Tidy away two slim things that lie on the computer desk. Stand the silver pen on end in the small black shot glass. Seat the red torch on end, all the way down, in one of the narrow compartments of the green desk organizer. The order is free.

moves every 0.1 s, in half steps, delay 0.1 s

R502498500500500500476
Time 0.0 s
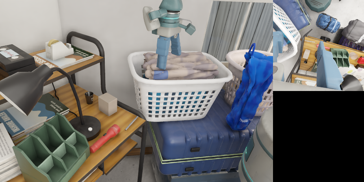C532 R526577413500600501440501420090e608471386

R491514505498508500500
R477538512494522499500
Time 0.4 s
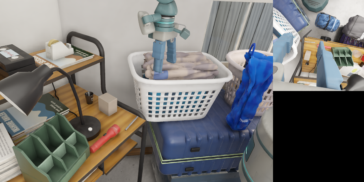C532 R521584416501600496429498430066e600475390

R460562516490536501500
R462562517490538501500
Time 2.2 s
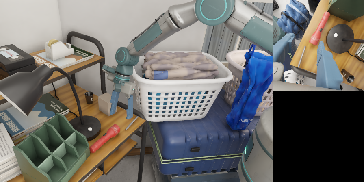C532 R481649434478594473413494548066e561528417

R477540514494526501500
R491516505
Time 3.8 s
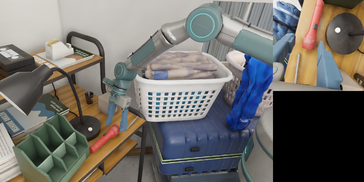C532 R478664433475593472419495558066e557541418

R506522497
R508512497
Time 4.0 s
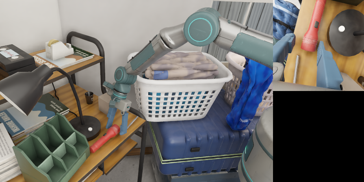C532 R478668433474593472419495558066e557543418

R508504497
hold
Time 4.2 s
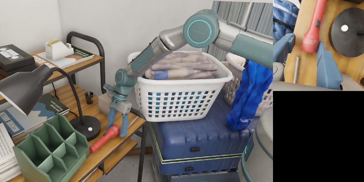C532 R479669432474593472419495558066e557543418

hold
R502496500500500502460
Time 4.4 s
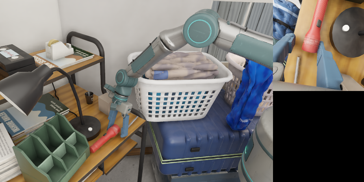C532 R479669432474593472419495558066e557543418

R502496500500500502460
R502496500500500500460
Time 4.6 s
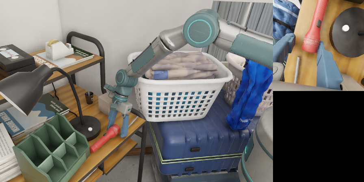C532 R479669432474592472419494558066e557543419

R502498500500500500460
R502498498500500500460
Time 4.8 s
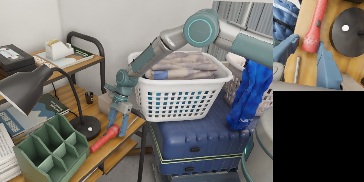C532 R479669432474592472419494558043e557543419

R502498498500500500490
R502498498500500500490
R502498500500500500490
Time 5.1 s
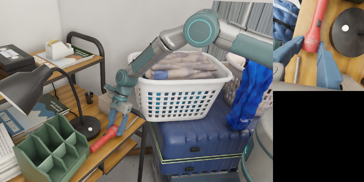C532 R479669432474592472419495558043e557543418

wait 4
R502472502510494503500
R501448506518486506500
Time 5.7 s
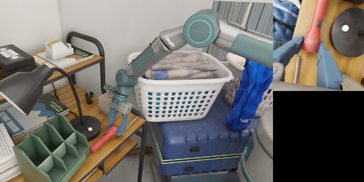C532 R479669432474593473419494558043e557541418

R502440504523480508500
R502450502523476510500
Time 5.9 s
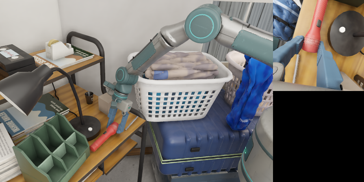C532 R479663433473594479415487552043e558534415

R498458502525474510500
R498460502525474510500
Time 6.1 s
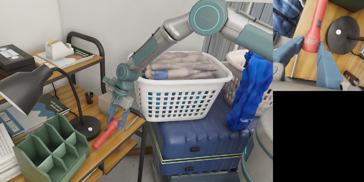C532 R479658433471595485412479542043e559528413

R496460496525474510500
R495460493523474510500
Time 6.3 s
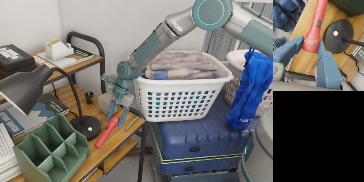C532 R478654433468594492409472530043e560524410

R493458491523474510500
R491456489523474512500
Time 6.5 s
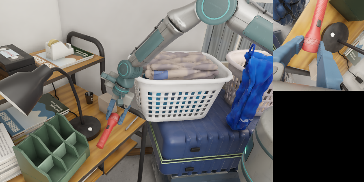C532 R477650433465594497408466518043e561520408

R489454483523474512500
R490452481523474510500
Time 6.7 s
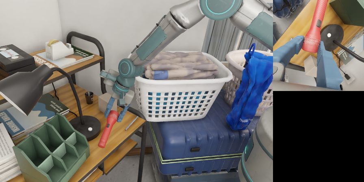C532 R476646431461592502408461505043e562515405

R486448477523474510500
R486444473523472512500
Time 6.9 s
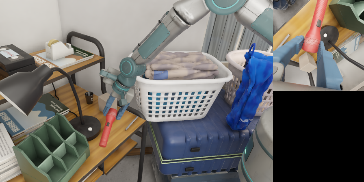C532 R474641429457590507410458492043e564511401

R483440468521472512500
R481436464521474512500
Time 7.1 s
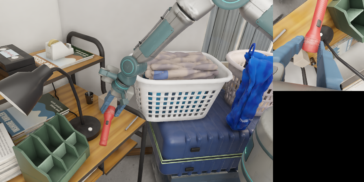C532 R472635425452587510413455478043e565507398

R480434456521474514500
R478432452523474514500
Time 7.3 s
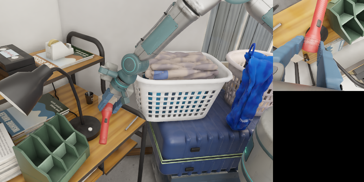C532 R470628421447584512418453466043e567503394

R476432450521474514500
R474434451521476514500
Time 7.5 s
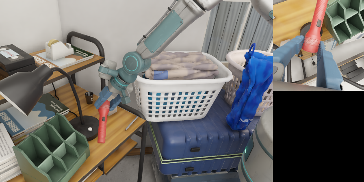C532 R467621416441580514425453454043e570499391

R472438451523476514500
R472442449525476512500
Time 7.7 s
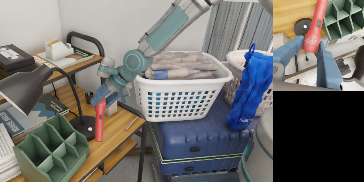C532 R464615411436575515432453443043e571497387

R472450453527478512500
R472456457529478513500
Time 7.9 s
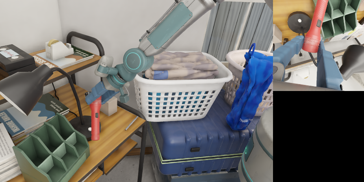C532 R460609405431571516440457433043e572495384

R471462463529478513500
R473468467529480513500
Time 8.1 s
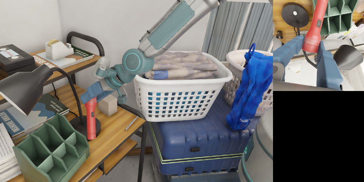C532 R457605401427565518448462423043e572495381

R473476469529482513500
R472480471531482513500
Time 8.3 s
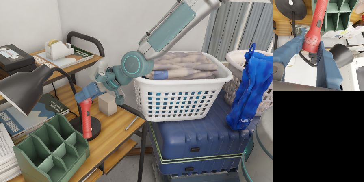C532 R454602397422560519455469416043e571496378

R474486474531482511500
R476490478531484511500
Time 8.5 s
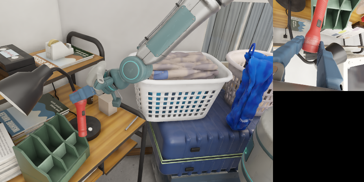C532 R450601394418554521462478410043e569498377

R476492478531484511500
R478494480531484509500
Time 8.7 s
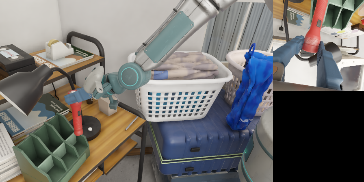C532 R447600392415548522469488406043e567500375

R487496487520490506500
hold
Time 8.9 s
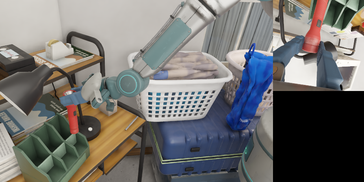C532 R444600390413543522474498403043e566502374

R504496500502500502500
hold
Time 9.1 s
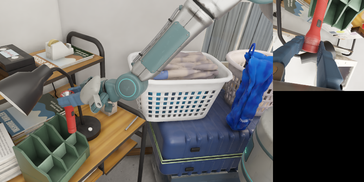C532 R444600389412542522475498403043e566502374

R504496500
hold
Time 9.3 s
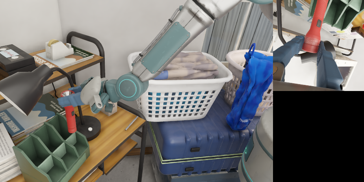C532 R444600389412542523475499403043e565502374

hold
hold
R504494502
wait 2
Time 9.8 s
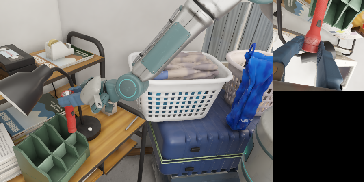C532 R444600389412542523475499403043e566502374

hold
R475502512502500502500
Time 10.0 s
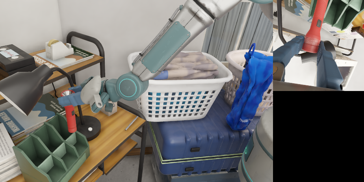C532 R444600390412542523475499403043e566502374

R446512523
R446526525
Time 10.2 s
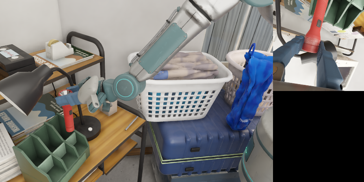C532 R438602392412541523474499403043e562507375

R462532519
R485538509
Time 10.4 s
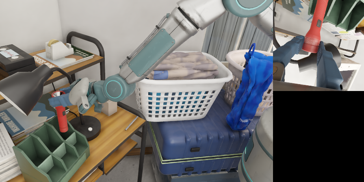C532 R433606394412541523475499403043e559512376

R498546504
R502550500
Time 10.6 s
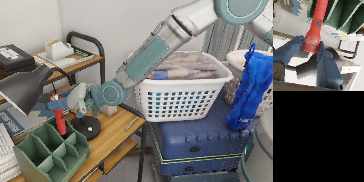C532 R433611394412541523475499403043e557516377

R504548500
R504538500
